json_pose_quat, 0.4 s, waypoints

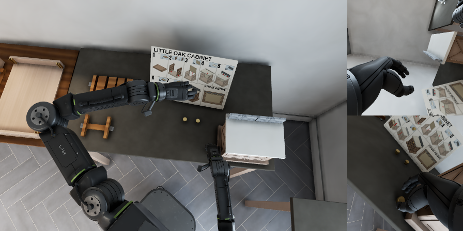R 487 70 921, 0 0 -100, 73 68 0, 32, tips 13 17 105, 20 61 105, 5 61 105, -8 34 55, -18 33 50. L 520 270 1313, 71 0 -71, -36 86 -35, 28, tips 13 -19 104, 20 -59 105, 5 -60 106, -8 -34 55, -18 -33 50. Base. Camera 208 68 2087, 25 22 -94, 67 -75 1
{"right": {"position": [0.487, 0.070, 0.921], "rotation": [0.001, -0.399, -0.917, 0.000], "gripper": 0.032, "thumb": [0.013, 0.017, 0.105], "index": [0.020, 0.061, 0.105], "middle": [0.005, 0.061, 0.105], "ring": [-0.008, 0.034, 0.055], "little": [-0.018, 0.033, 0.050]}, "left": {"position": [0.520, 0.270, 1.313], "rotation": [0.369, -0.242, 0.892, -0.098], "gripper": 0.028, "thumb": [0.013, -0.019, 0.104], "index": [0.020, -0.059, 0.105], "middle": [0.005, -0.060, 0.106], "ring": [-0.008, -0.034, 0.055], "little": [-0.018, -0.033, 0.050]}, "base": [0.000, 0.000, 0.000]}

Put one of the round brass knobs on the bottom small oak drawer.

{"right": {"position": [0.493, 0.062, 0.901], "rotation": [0.001, -0.399, -0.917, -0.001], "gripper": 0.031}, "left": {"position": [0.519, 0.270, 1.313], "thumb": [0.013, -0.018, 0.104], "middle": [0.005, -0.061, 0.106], "ring": [-0.008, -0.035, 0.055], "little": [-0.018, -0.033, 0.049]}}
